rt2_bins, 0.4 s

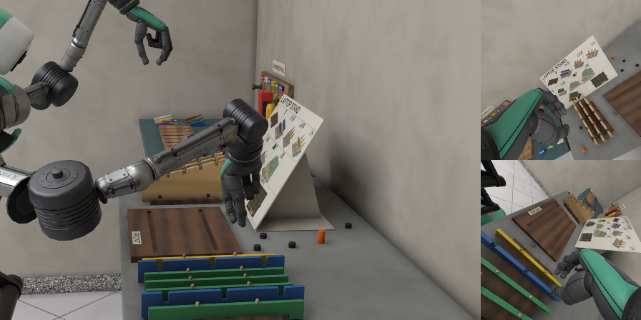R 613 -206 121, 17 -7 -98, -6 99 -8, 18, tips 15 30 125, 24 63 126, 6 63 126, -10 40 66, -21 39 60. L 480 354 363, 0 0 -100, -100 0 0, 18, tips 15 -30 124, 23 -63 125, 6 -63 125, -10 -41 66, -22 -39 60. Base. Camera 380 -1444 531, 18 96 -23, 98 -18 3

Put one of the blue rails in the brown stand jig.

0 114 129 128 139 152 119 207 128 128 128 128 128 128 128 128 128 128 128 128 128 128 128 128 128 128 128 128 128 207 128 128 128 128 128 128 128 128 128 128 128 128 128 128 128 128 128 128
